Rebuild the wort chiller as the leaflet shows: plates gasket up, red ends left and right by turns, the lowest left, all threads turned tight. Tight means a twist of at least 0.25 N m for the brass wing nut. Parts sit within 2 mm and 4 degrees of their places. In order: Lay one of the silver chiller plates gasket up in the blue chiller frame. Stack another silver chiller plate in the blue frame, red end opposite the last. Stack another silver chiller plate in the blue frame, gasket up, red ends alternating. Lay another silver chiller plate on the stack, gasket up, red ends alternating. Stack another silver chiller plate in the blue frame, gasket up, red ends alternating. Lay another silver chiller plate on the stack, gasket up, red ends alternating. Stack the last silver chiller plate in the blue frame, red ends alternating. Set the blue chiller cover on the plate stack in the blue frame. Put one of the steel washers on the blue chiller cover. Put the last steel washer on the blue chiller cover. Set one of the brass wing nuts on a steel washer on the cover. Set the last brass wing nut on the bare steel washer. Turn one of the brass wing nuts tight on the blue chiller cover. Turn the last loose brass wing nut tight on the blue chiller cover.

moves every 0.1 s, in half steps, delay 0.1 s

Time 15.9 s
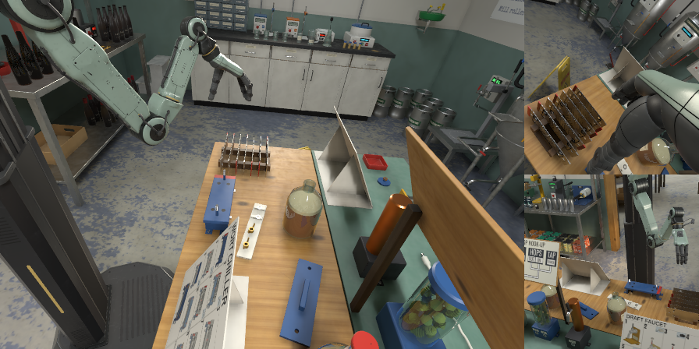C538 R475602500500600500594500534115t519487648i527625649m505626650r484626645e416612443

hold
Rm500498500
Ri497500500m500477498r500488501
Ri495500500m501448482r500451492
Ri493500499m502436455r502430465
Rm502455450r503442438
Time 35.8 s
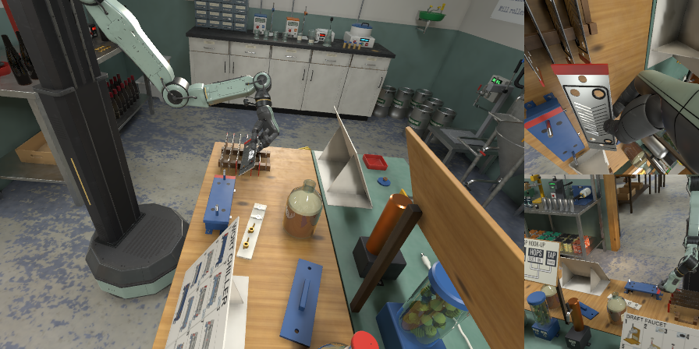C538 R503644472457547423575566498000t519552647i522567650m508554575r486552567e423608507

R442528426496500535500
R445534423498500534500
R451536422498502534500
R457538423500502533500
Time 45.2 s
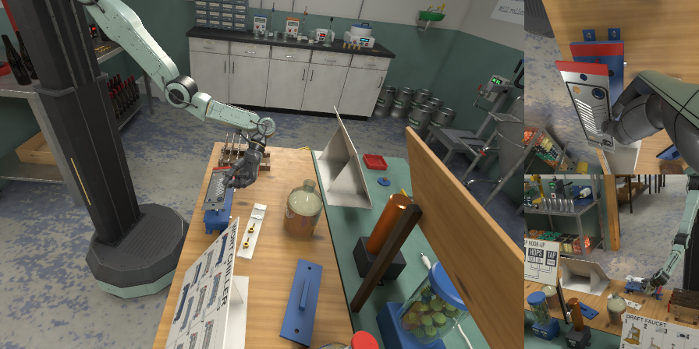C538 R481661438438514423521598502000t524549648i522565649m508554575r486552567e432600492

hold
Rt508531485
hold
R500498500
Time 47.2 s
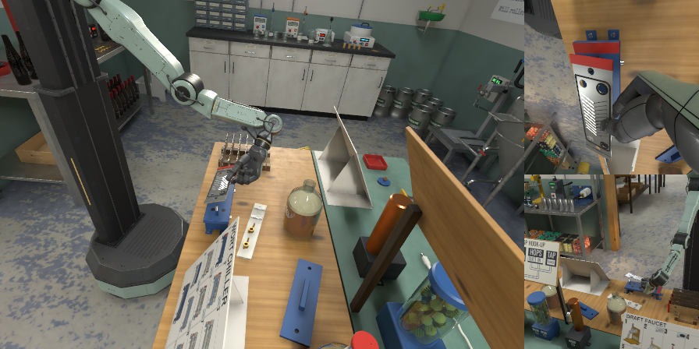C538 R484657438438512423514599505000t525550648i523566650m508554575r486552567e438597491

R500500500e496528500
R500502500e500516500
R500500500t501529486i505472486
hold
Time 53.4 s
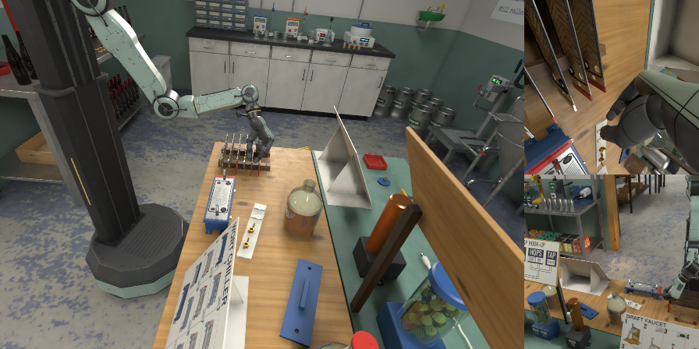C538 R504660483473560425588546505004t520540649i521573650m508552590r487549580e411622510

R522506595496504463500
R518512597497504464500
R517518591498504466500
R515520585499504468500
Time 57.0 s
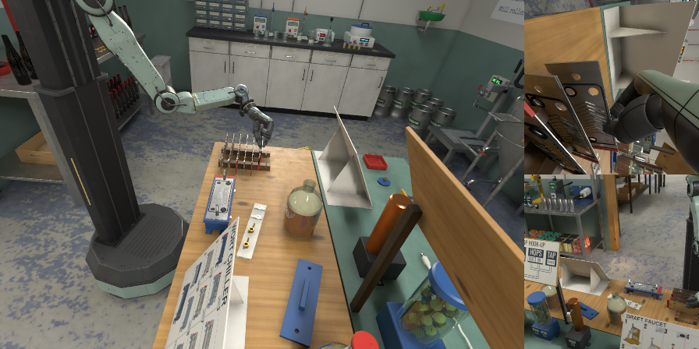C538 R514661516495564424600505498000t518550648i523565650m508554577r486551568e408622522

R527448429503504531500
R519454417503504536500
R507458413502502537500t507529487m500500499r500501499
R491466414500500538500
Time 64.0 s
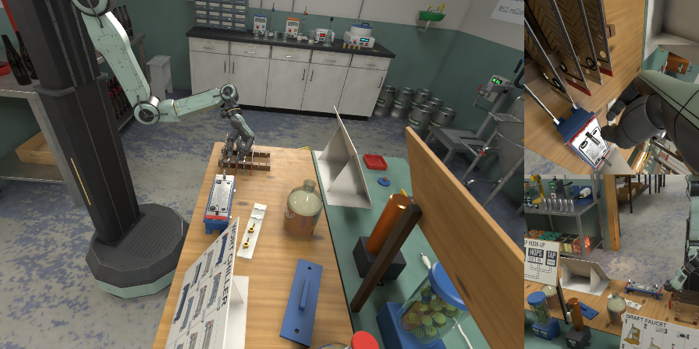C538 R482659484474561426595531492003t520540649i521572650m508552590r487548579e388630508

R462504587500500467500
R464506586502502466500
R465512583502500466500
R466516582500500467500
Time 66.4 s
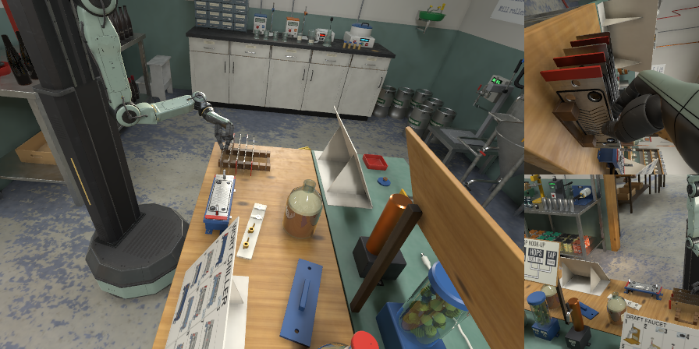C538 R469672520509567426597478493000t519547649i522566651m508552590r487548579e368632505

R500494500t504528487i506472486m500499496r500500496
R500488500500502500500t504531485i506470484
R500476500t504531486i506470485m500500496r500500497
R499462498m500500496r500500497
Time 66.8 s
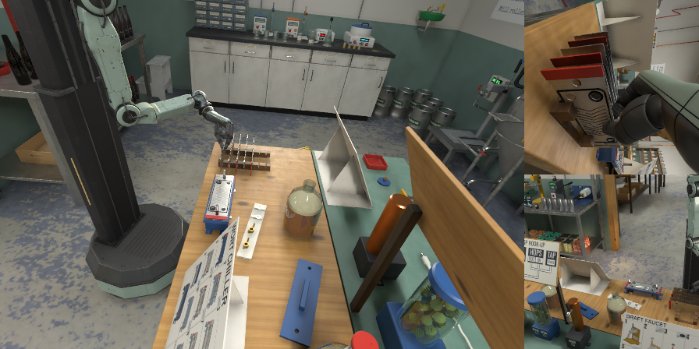C538 R469670520509567426597478492000t519548648i522564650m508552585r487548575e368632505

R500452493500500504500m500500496r500500497
R501448483500500512500m500500496r500501497
R503452467499500522500m500500496r500501497
R506458454499502529500
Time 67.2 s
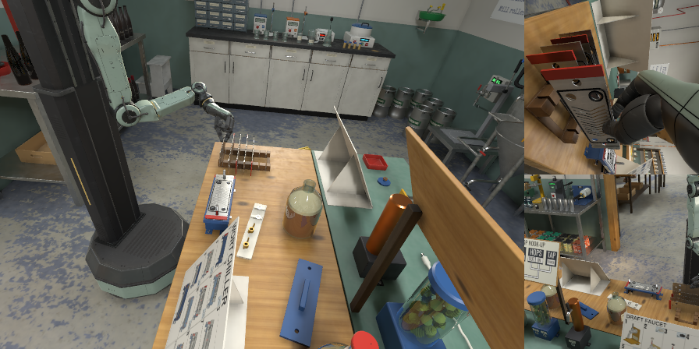C538 R469659516503568427599488492000t519548648i522564650m508552579r487549571e369632505

R508462441498502534500t505530486m500501497r500501497
R511466434498500534500
R513470426498500534500
R514474421499500536500m500501499r500502499
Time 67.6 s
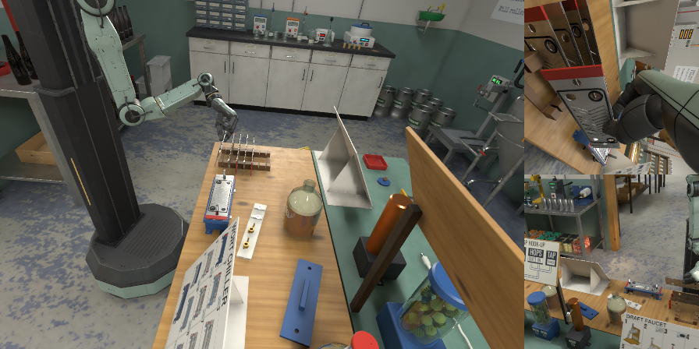C538 R470652503487566426599511492000t519548648i522564650m508553577r487550568e373632507

R516480417499500536500
R520484412499498536500
R522492411499498536500
R522498411499498536500
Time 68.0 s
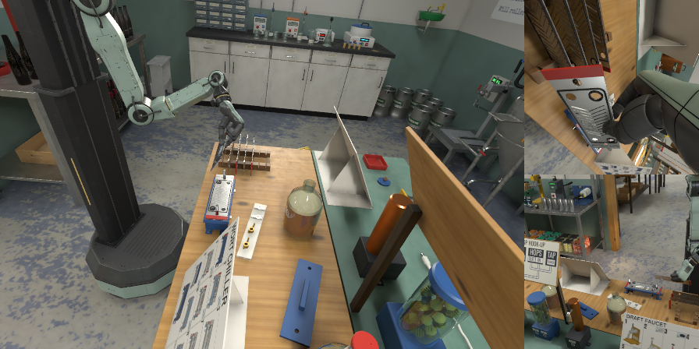C538 R473648484469560426592538492000t519548648i522564650m508554576r487552568e384631508

R523504412501498535500
R523510415501498535500
R521514421500500533500
R520516426500500533500
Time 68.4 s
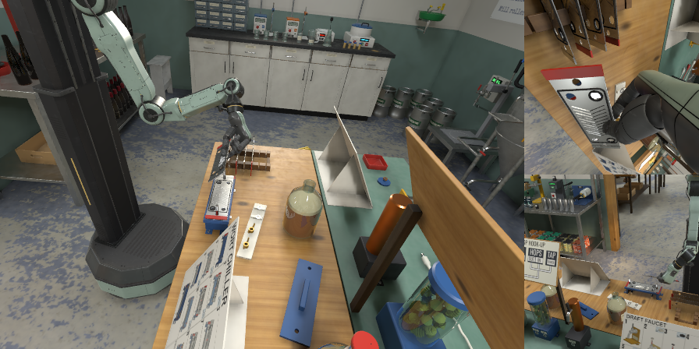C538 R478650462453547426576565493000t519548648i522564650m508554576r487552568e402626503

R519518432501500535500
R517520437501500535500
R516522443501500535500
R514524447502500534500
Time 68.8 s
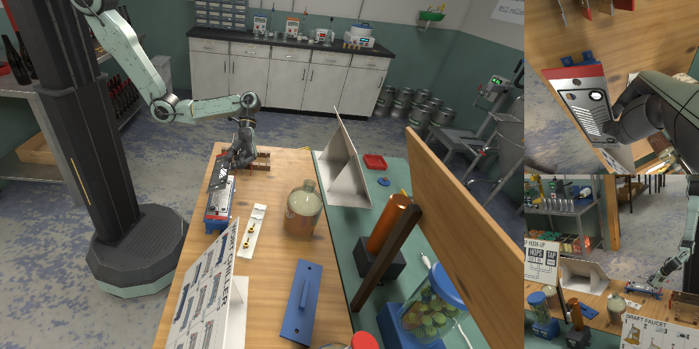C538 R481653449442534426558581493000t519548648i522564650m508554576r487552568e413621499

R513522452501500532500
R511518460501502528500
R507514470501502521500
R506510480501500513500
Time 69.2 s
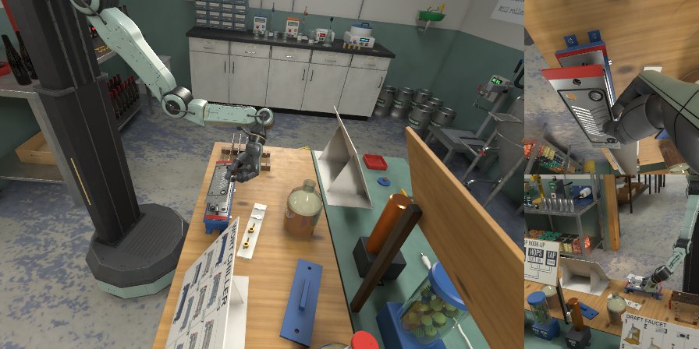C538 R483657439434520428536593492000t519548648i522564650m508554576r487552568e427612494

R504506491501498506500
hold
hold
R500500500
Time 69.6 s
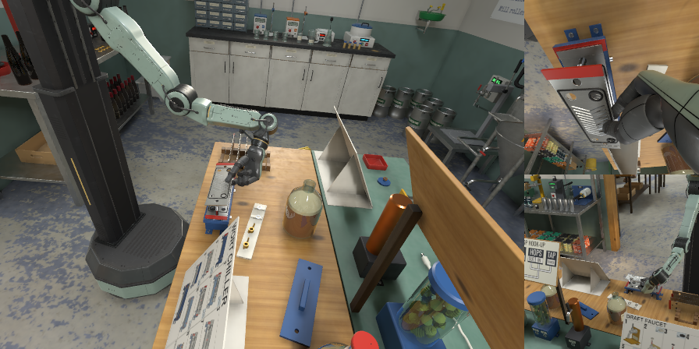C538 R483658437433517427532595493000t519548648i522564650m508554576r487552568e431608492

R499504498501500502500
R499510498
R500512500501498502500
R498514501
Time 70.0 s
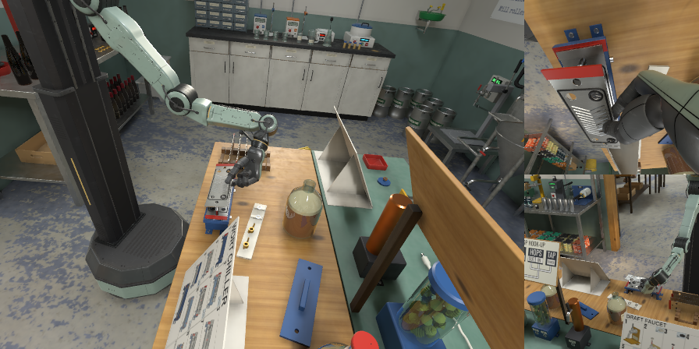C538 R483660437433517427531595494000t519548648i522564650m508554576r487552568e432608492

R498514501
R498514501
R500514500
R500510500
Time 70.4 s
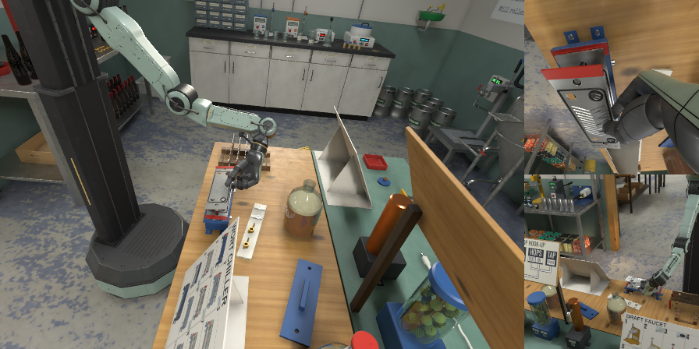C538 R483663437434516427530595494000t519548648i522564650m508554576r487552568e432607492

R500506500
hold
R500500500
hold
hold
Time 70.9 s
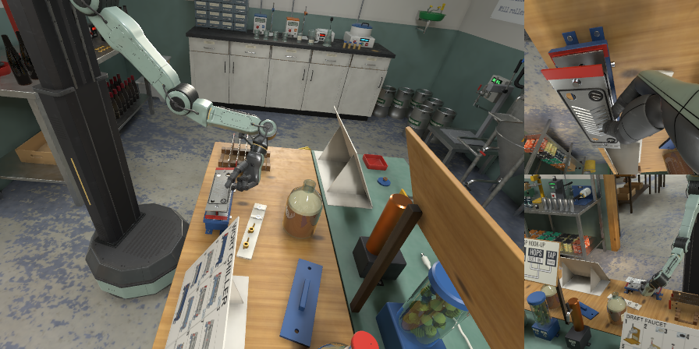C538 R483664437434517427530595494000t519548648i522564650m508554576r487552568e432607492

R500500500499500498500
R498502501500500496500t506530486
R498506501501500490500
R499508498500500486500t504523490i504476489
R497508499499500484500t501508497i501492497
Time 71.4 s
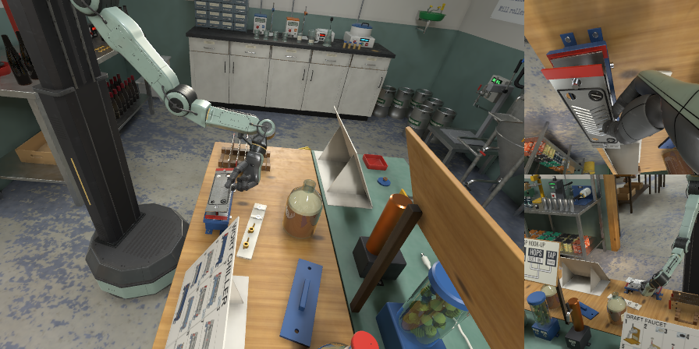C538 R483665437434520427534594494000t520548648i522564650m508554576r487552568e430609492

R498508501499500484500t499500500i499500500
R498508501500500488500t499499500i499501500
R500504500499500494500
Rt500500499i500500499
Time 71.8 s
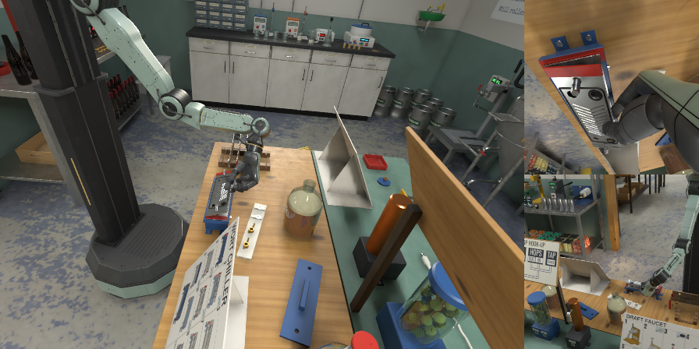C538 R483667437437527427545589494000t519546648i522566651m508554576r487552568e424613493

R500500500t500498499i499502499
Rt500494500i499506499m500499503r500498503
Rt500494501i499507500m500500505r500497507
Rm500497506r500497508
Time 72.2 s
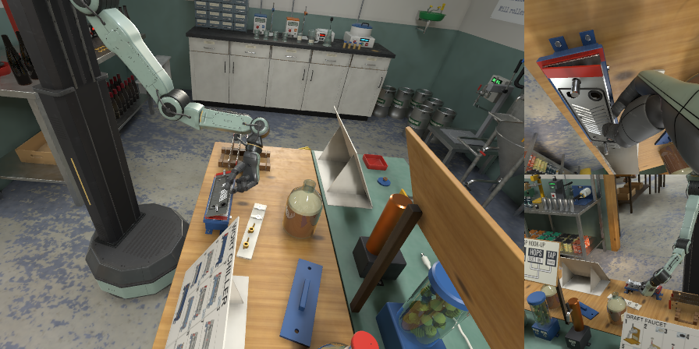C538 R483668437437527427546589493000t519542648i522570649m508553578r487551569e424614493

Rm500499507r500499507
Rm500501505r500499505
R503502501i500501501m500501505
R506500501r500500502
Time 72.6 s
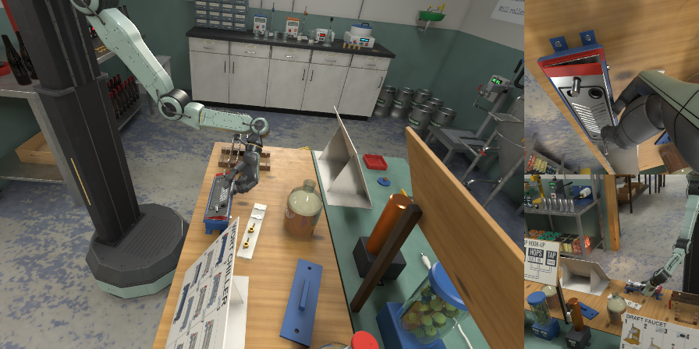C538 R483667437437527427546589493003t519540649i521572650m508552585r487549578e424614493

R511500503m499500503
R517498504
R524496509501500497500
R530494514500498496500m500500501
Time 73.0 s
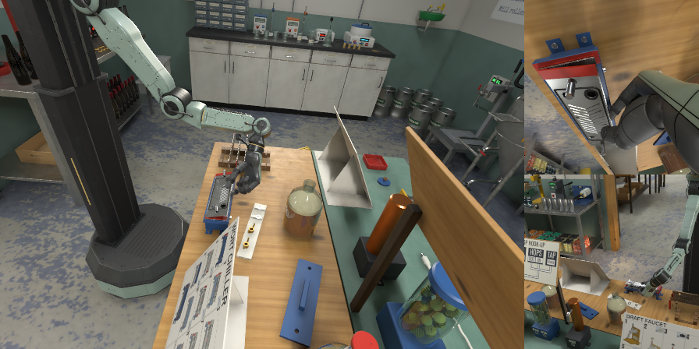C538 R486667438437527427546589493005t519539649i521574651m508553589r487549580e428611493

R527490528499498491500
R522486547498498482500
R518484567497496473500
R514482579497496469500
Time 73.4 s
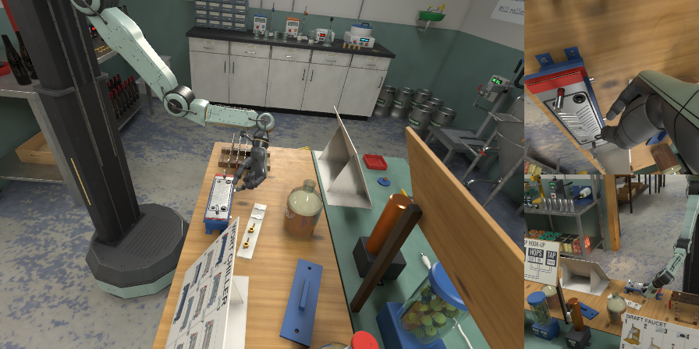C538 R491665444440531426553585493005t519539649i521574651m508553590r487549580e428611496

R511482585498498466500
R512484587500498467500
R512486587500498467500
R512486587498498466500
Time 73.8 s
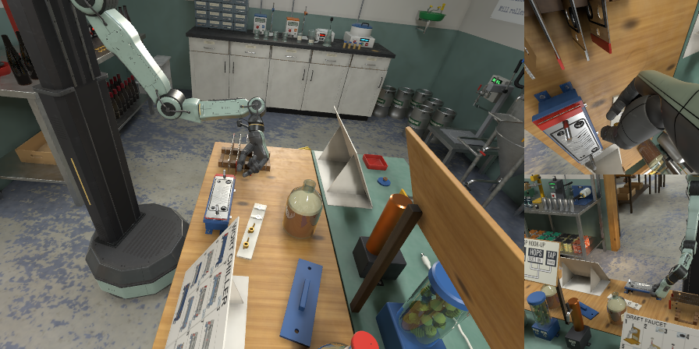C538 R495662465454546424575566495005t519539649i521574651m508553590r487549580e415620505

R511488590499498468500
R511490590500498467500
R512494587502498466500
R512498587502498466500
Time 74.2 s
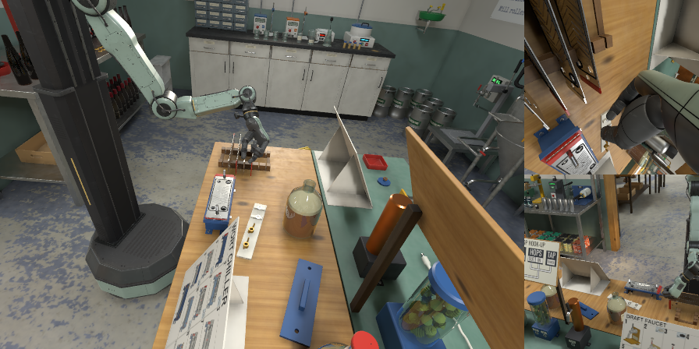C538 R498660483467555423588547496005t519539649i521574651m508553590r487549580e408623510

R511502590500498467500
R509508591500498467500
R508514589500498467500
R508520585500498467500
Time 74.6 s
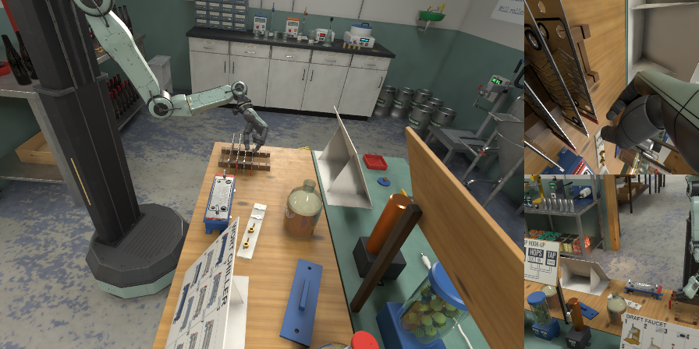C538 R502660503484563424598522498005t519539649i521574651m508553590r487549580e402625516

R506520570500498474500
R504516547501500483500
R503510527501500490500
R502504511
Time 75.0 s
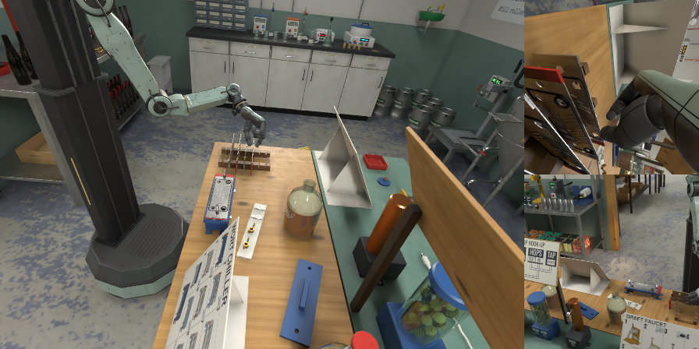C538 R503664518497564424600502498004t519539649i521574651m508553590r487549580e398626520

hold
R500498500502500499500
hold
hold
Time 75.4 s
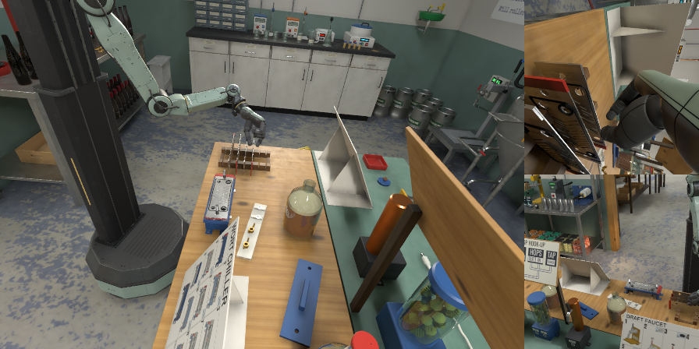C538 R504665520499565424600500498004t519539649i521574651m508553590r487549580e398626520

R501504497
R501510497
R499516498
R499522498
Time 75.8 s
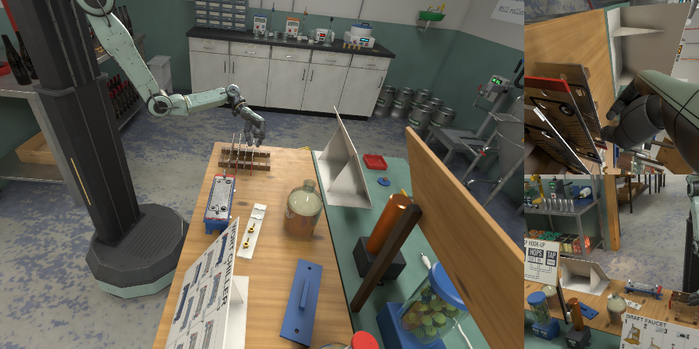C538 R504666520499565424600500498004t519539649i521574651m508553590r487549580e398626520

R499524498
R500522500t500502500i500497500
R500518500t500505500i500493500
R500512500t500505500
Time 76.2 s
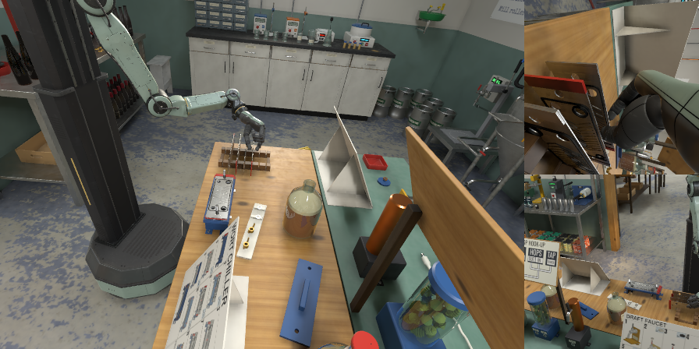C538 R504671519499565424600500498003t519540649i521572651m508553590r487549580e398626520

Rt500505500i501493500
Rt500505500i501494500
R500500500t500505500
Rt501506498i501492498
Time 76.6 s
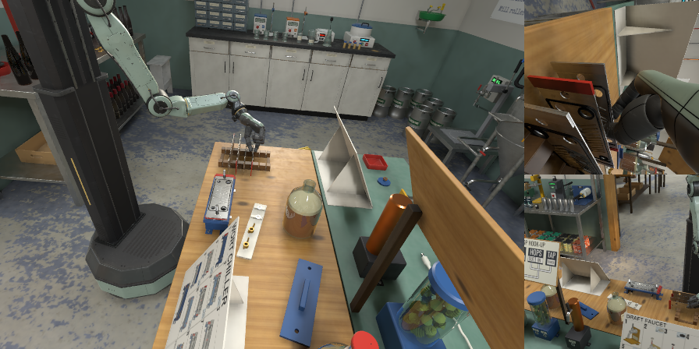C538 R504672519499565424600500498000t519546649i522565651m508553590r487549580e398626520

Rt502517493i503480492m500500497r500500497
Rt504528487i506469486m500500496r500500496
Rt504532485i507467483
Rm500500496r500500497
